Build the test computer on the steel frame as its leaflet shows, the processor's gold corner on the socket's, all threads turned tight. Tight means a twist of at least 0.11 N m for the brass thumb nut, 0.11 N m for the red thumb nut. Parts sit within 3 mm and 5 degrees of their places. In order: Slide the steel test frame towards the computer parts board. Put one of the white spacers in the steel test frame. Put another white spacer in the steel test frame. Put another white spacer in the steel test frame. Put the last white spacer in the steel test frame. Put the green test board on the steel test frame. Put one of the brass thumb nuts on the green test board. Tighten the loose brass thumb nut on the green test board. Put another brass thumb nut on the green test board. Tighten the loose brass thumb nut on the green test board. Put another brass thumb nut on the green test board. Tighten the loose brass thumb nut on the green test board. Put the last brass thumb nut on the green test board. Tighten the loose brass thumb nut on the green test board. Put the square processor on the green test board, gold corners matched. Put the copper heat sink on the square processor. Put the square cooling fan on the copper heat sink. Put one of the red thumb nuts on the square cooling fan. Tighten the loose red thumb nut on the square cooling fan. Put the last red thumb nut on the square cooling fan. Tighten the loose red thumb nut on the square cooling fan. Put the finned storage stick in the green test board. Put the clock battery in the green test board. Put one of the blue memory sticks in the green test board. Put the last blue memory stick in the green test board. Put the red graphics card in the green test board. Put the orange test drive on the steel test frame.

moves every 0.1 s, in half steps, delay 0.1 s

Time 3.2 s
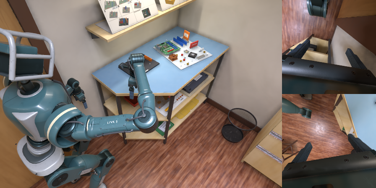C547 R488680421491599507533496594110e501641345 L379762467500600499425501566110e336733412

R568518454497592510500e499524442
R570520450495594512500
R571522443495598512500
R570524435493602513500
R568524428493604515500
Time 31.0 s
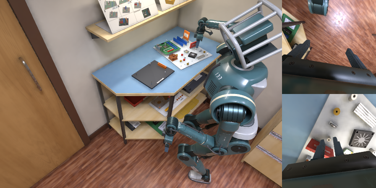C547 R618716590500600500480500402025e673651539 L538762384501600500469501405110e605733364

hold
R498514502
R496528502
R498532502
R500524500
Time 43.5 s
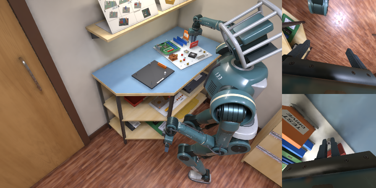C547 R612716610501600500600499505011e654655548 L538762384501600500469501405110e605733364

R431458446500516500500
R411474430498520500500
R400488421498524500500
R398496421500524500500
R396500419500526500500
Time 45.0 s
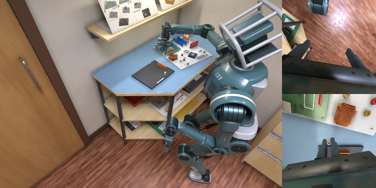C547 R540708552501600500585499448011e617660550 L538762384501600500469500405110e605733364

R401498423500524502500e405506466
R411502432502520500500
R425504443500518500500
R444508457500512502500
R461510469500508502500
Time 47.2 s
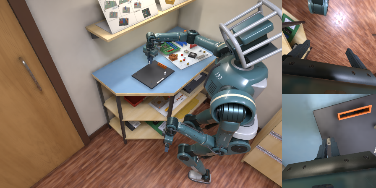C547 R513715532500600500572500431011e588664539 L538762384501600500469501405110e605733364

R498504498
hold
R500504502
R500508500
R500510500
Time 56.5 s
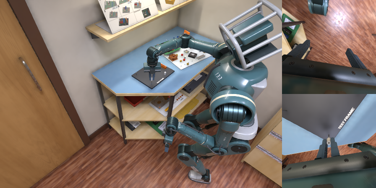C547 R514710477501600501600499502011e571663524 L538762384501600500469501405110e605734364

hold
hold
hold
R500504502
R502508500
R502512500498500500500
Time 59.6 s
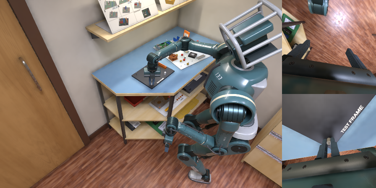C547 R514721477500600500600500502012e573668525 L538762384501600500469501405110e605734364

hold
R500500500
R500496500
R500480500
R500460500
R505436506
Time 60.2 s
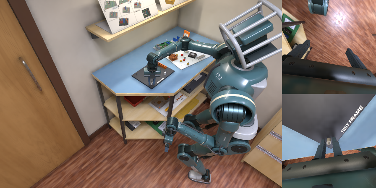C547 R514718477500600500600500502020e572667525 L538762384501600500469501405110e605734364

R515424515
R540432543500510500500
R567456572500520498505
R583484593500524498500e591492576
R587504597500524498500e603494573
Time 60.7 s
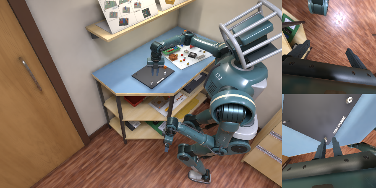C547 R524703488500600500600500493025e584661537 L538762384501600500469501405110e605733364

R587514597500526500500
R589518596500528500500
R589516598500528498500
R587516597500526498500
R587516595500526498500
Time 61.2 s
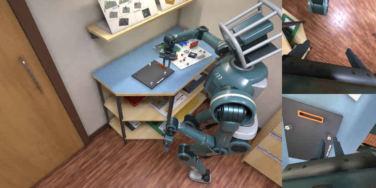C547 R545706511500600500596500471025e609661549 L538762384501600500469501405110e605733364

R589516596502526500500
R587514597502526500500
R587514599500526500500
R587516597500526498500
R585516593500526498500
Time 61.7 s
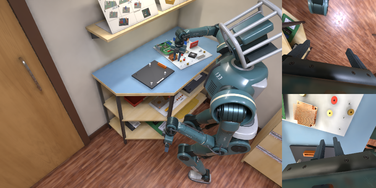C547 R567710536500600500587500450025e641658551 L538762384501600500469501405110e605733364

R576516582500522500500
R565514570502518500500
R549516554502514500500
R533516537
R518512520500504500500
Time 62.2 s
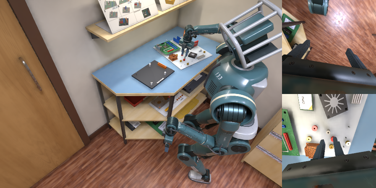C547 R586715556500600500575500434025e661652545 L538762384501600500469501405110e605733364

hold
hold
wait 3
R498500500
hold
hold
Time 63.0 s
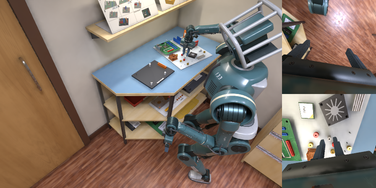C547 R588716558500600500575500434025e661652545 L538762384501600500469501405110e605733364

hold
R502514500
R502528498
R502532498
R502524500
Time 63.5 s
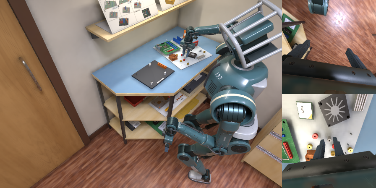C547 R588720558500600500575500434025e661652545 L538762384501600500469501405110e605733364

R502512500
R500504500
hold
R500500500500500498481
hold
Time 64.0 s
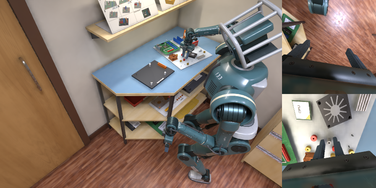C547 R588722558501600500575499433022e661652545 L538762384501600500469501405110e605733364

hold
hold
hold
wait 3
R498480500e504504500
R494460497500498500500e504506500
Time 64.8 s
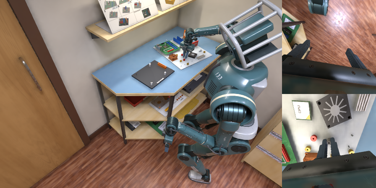C547 R588722558501600500575499434011e660653545 L538762384501600500469501405110e605733364

R475446486500492500500
R451448472500486500500
R422460457500474500500
R401474447500464500500
R388488442500458500500
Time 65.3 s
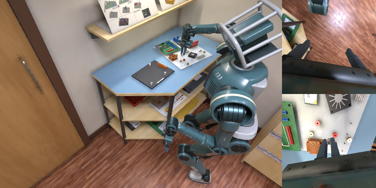C547 R578710553501600500581499442011e653655548 L538762384501600500469500405110e605733364

R384494440500458500500
R386498438500458500500
R384498438500458502500e377510495
R386500440500458502500
R384498440500458502500
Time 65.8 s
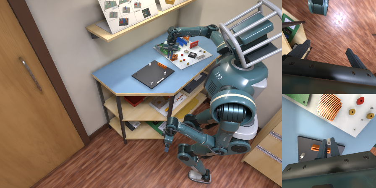C547 R549709537501600500597499476011e622661551 L538762384501600500469500405110e605733364

R386500438500458500500
R386500438500458500500
R386498438500458502500
R386498440500458502500
R386500440500458502500
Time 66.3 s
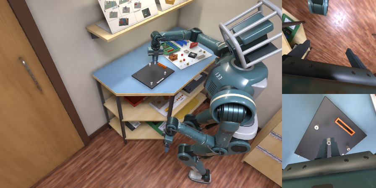C547 R519708521501600500599499514011e591662541 L538762384501600500469500405110e605733364

R388500442500458502500
R401502449500464502500
R416504457500470502500
R435508468500478502500
R454512478500488502500
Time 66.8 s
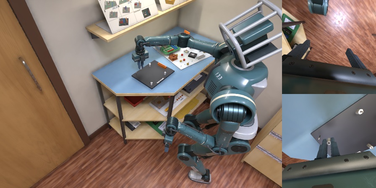C547 R491709506501600500588499548011e564659514 L538762384501600500469500405110e605733364

R477508490
R492504499500498500500
R498500502
hold
hold
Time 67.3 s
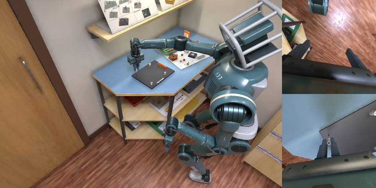C547 R486710504501600500585499552011e561659509 L538762384501600500469500405110e605733364

hold
hold
hold
R502500502
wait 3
R500502500
R500504500500500502500
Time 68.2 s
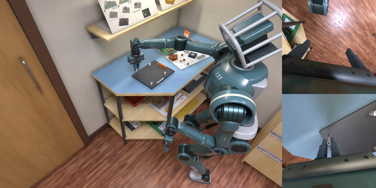C547 R487710504501600500586499552011e561659510 L538762384501600500469501405110e605733364

R498508500
R500510500
R500512500
R500512500
R500512500
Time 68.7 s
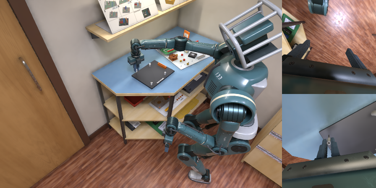C547 R487712504500600500586500552011e562660510 L538762384501600500469501405110e605733364

R500512500
R500512500
R498510502
R498508502
R500506498
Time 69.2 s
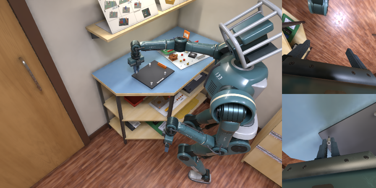C547 R486715504500600500586500552011e561661510 L538762384501600500469501405110e605733364

R504504496
hold
R502502500
R500504500
R500508500
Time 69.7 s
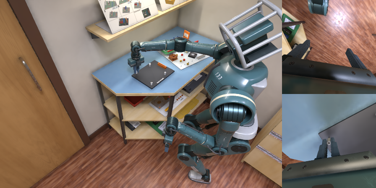C547 R487716504500600500586500552011e562662510 L538762384501600500469501405110e605733364

R500510500
R500510500
R500510500
R500510500
R500512500
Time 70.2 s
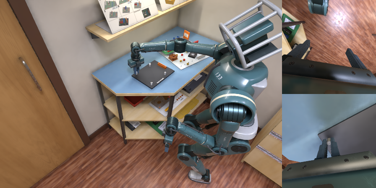C547 R487718504500600500586500552011e562663510 L538762384501600500469501405110e605733364

R500510500
R500510500
R500508500
R500506500
hold
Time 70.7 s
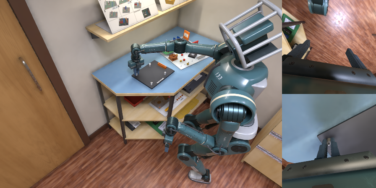C547 R487721504500600500586500552011e562664510 L538762384501600500469501405110e605733364

hold
R500504500500500500510
R500504500500500500508
hold
hold
R500488500
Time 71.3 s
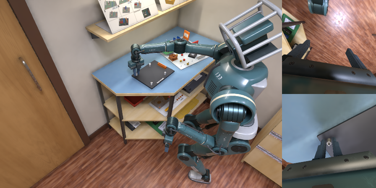C547 R486721504500600500586500552019e562664510 L538762384501600500469501405110e605733364

R500470500
R511448507
R528436520
R554442539
R579460557
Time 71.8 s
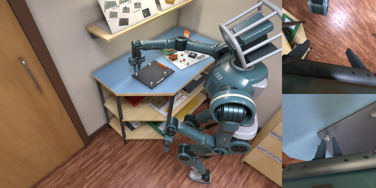C547 R490710506500600500585500552019e567659519 L538762384501600500469501405110e605733364

R599482571500500498520
R609498578
R609506578
R610508580
R606508585500498500500
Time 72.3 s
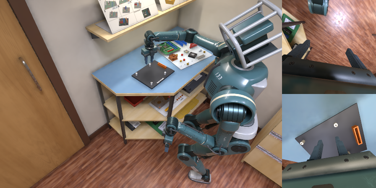C547 R516707525500600501586500552039e592661542 L538762384501600500469501405110e605733364

R600508589
R593506596
R585506601
R578506607
R573506614
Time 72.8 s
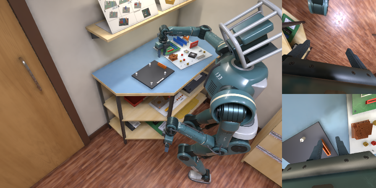C547 R538708547499600501585500553039e614661550 L538762384501600500469501405110e605733364

R565506619500498498500
R557506619
R553506620
R551506620
R548510614
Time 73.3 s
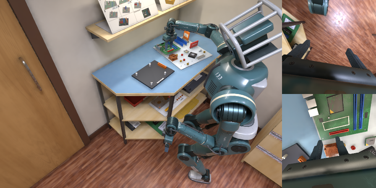C547 R555710577500600500585500553039e625660551 L538762384501600500469501405110e605733364

R541514601
R533520577
R521524554
R511522529
R503512512
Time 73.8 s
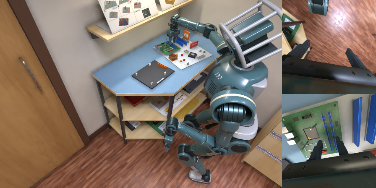C547 R565715601500600500585500553039e621661551 L538762384501600500469501405110e605733364

hold
hold
hold
hold
R498510502
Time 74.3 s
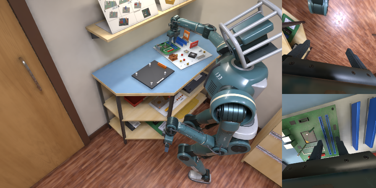C547 R565716602500600500585500553039e621661551 L538762384501600500469501405110e605733364

R498520502
R498524502e494500501
R500516500
R500508500
hold
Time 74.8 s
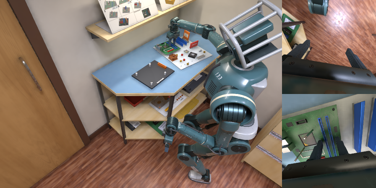C547 R565720602500600500585500553039e620662551 L538762384501600500469501405110e605733364

hold
R498500500500500500470
hold
hold
hold
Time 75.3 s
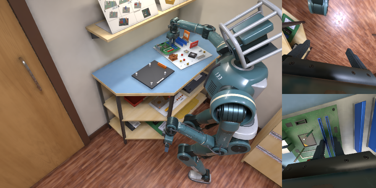C547 R565720602500600500585500553025e620662551 L538762384501600500469501405110e605733364

hold
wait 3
R502480498
R499462490
R495450466500498500500
R490454439498496500500
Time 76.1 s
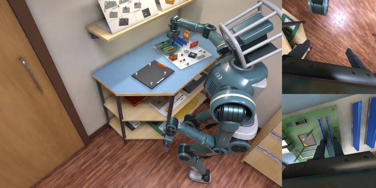C547 R565714599501600501584499554024e622660551 L538762384501600500469500405110e605733364

R486468411498494502500
R478486392498492502500
R467496378498490500500
R455498380498490500500
R445498382498492502500
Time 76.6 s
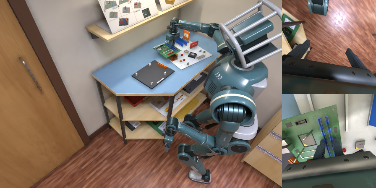C547 R559710576501600501581498559024e630659552 L538762384501600500469500405110e605733364

R439498385498492502500
R436498387498490502500
R432498392498490500500e437502494
R430498394498490500500e431498490
R430498394498490502500e424502485
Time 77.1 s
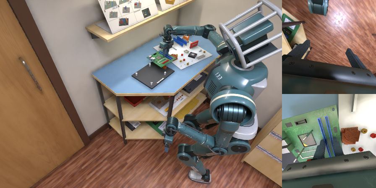C547 R543710547501600501576499565024e620661551 L538762384501600500469500405110e605733364

R432498394498492502500
R437498397500492502500
R441500407500492502500
R449502422498492502500
R461506441
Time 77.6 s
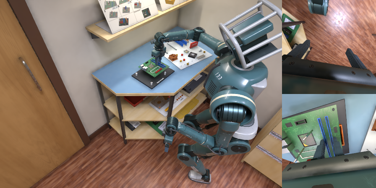C547 R527710521501600501571499571024e599662545 L538762384501600500469500405110e605733364

R472510458
R486506477
hold
hold
hold
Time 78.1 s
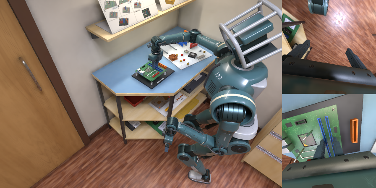C547 R522712513500600501570499572024e592663541 L538762384501600500469500405110e605733364

R500500500
R500504500
R500508500
R500508500
R500508500498498502500
R500508500
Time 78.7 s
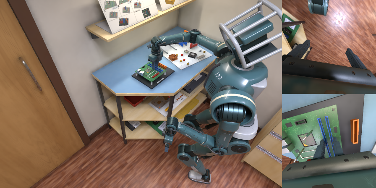C547 R522714513500600500570500572024e592664541 L538762384501600500469501405110e605733364

R500510500
R500510500500500500500
R500508500
R500508500
R500506500
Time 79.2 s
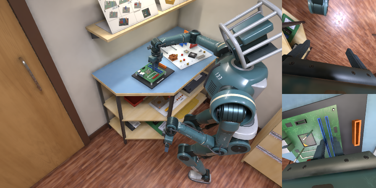C547 R522717513500600500569500572024e592665541 L538762384501600500469501405110e605733364

hold
hold
R500502500500500500511
hold
hold
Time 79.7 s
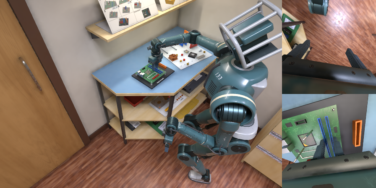C547 R522717513500600500569500572030e592665541 L538762384501600500469501405110e605733364

hold
R502490500
R502472500
R513452507
R534442519500504500500
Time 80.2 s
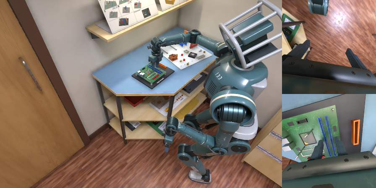C547 R523712514500600500569500572035e593663542 L538762384501600500469501405110e605733364

R562452537500508500500
R589472552500510500500
R606494561500512500492
R612506564500514500500
R612512566498514498500
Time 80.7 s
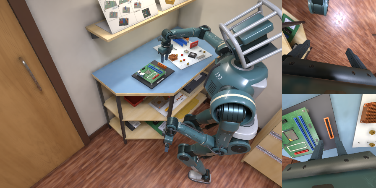C547 R545706527499600501576500565027e617660550 L538762384501600500469501405110e605733364

R612512566498514498500
R614514566500514498500
R612514566500516500500
R612512566500516500500
R614512566500514498500
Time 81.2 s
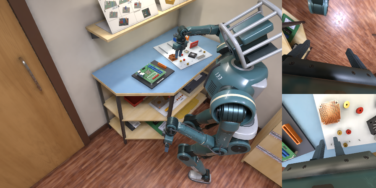C547 R575709544499600500584501554027e650656549 L538762384501600500469501405110e605733364

R614514566500514498500
R612514566500514500500e596482455
R612512566500514500500
R612512566500514500500
R614514566500514498500
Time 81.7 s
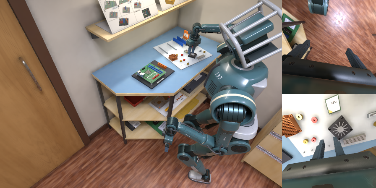C547 R604713561500600499590501544027e675650537 L538762384501600500469501405110e605733364

R612512564502514498500
R604514561502514500500e541490462
R591514554500512500500e533502469
R572514542500510500500e520502480
R553516531e513500487
